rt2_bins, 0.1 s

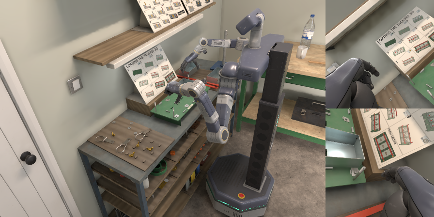R 553 -188 144, -1 1 -100, 65 76 0, 96, tips 15 -18 120, 21 112 121, 4 112 122, -12 112 119, -28 110 99. L 329 429 312, 46 -12 -88, -85 23 -48, 51, tips 15 -2 124, 14 -92 125, 6 -44 74, -10 -40 66, -21 -39 59. Base. Camera -330 1396 1038, 50 -66 -57, -83 -56 -7

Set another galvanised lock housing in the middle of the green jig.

0 135 116 125 127 129 109 0 128 128 128 128 128 128 128 128 128 128 128 128 128 128 128 128 128 128 128 128 128 119 128 128 128 128 128 128 128 128 128 128 128 128 128 128 128 128 128 128
